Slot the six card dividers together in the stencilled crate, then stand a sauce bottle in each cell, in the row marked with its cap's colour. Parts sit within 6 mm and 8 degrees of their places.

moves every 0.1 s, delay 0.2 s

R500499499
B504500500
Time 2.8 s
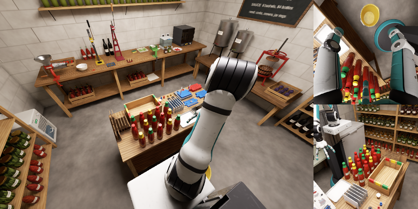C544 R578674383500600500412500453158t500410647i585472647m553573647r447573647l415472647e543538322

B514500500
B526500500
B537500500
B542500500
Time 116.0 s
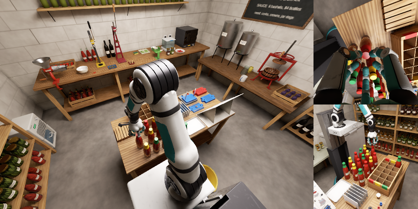C544 R459688370500600500570500571038t500473647i526491647m516522647r484521646l474492647e493542325

R502512499t500505500i495502500m497496500r502497500l505501500
R502506499t500505500
Rt500505500i495502500m497496500r503496500l505502500
Rt500505500i495502500m497496500r503496500l505502500
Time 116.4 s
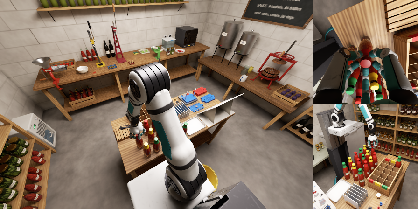C544 R460695370500600500570500571035t500475647i525492647m515521647r485521646l476492647e491545328

Rt500505500i495501500m497496500l505502500
Rt500501500i495501500m497496500r503496500l505502500
Rt500502499i498500499m499499499r500499500l502500499
Rt500511494i486505492m491488492r508489493l515505492
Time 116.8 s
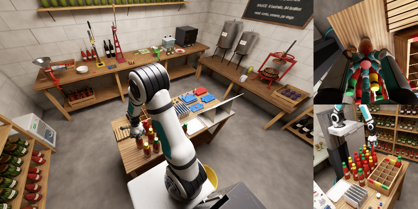C544 R460696370500600500570500571025t500480647i520494647m512517647r488517647l481494647e491545329

Rt500521488i473509482m484478482r516479483l527509481
Rt500527482i466511473m479471473r521472474l535512472
R501497500l534511473
R501489501t500525484i467510474
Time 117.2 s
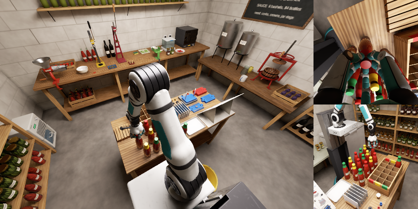C544 R460696370500600500570500571022t500481646i518495646m511515647r489515646l482494647e491545329

R500479503
R499468511
R498460520
R496458529
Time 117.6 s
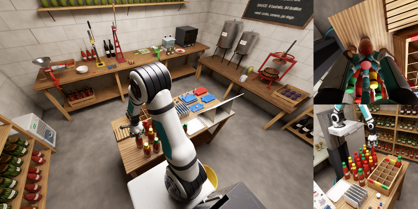C544 R460692371500600500570500571020t500482646i517495646m511515646r489515646l483495646e493543327

R494460534
R494461535
R494461536
R494461536
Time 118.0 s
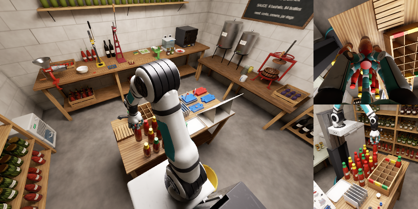C544 R457676382500600500570500571020t500482646i517495646m511515646r489515646l483495646e497540324

R494464536
R494472539500500500500
R493482542
R493492544
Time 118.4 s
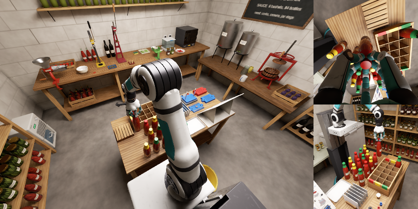C544 R454661398500600500570500571020t500482646i517495646m511515646r489515646l483495646e498541326

R493497542
R495500533
R497500522
R500499510
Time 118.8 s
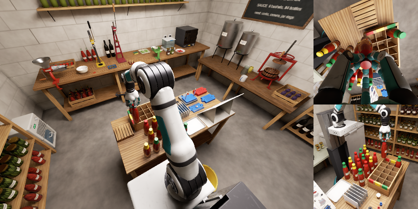C544 R450657417500600499570500571020t500482646i517495646m511515646r489515646l483495646e494551338

R501497502
R501496500
hold
R501499500
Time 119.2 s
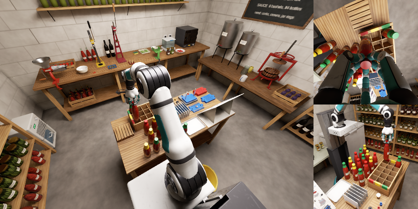C544 R450658422500600500570500571020t500482646i517495646m511515646r489515646l483495646e494552340

R501507500
R501517501501500499500
R501526500
R501531500
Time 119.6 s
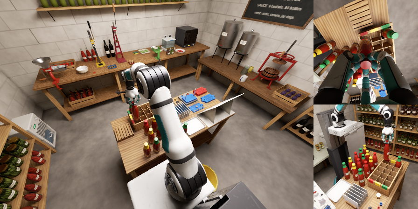C544 R449660422500600500570500571020t500482646i517495646m511515646r489515646l483495646e493553341

R502537499
R502541499
R502539499
R501534499
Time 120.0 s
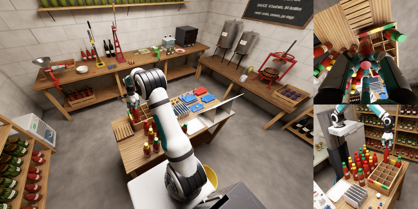C544 R449676422501600500570499571020t500482646i517495646m511515646r489515646l483495646e490561346

R501525499
R502520499t500519489i474507483m485477482r516478482l527508482
R502511500t500507497i490503495m494491495r506492495l510503495
R502505500t500499500i501500500m500501500r500500501l499500500
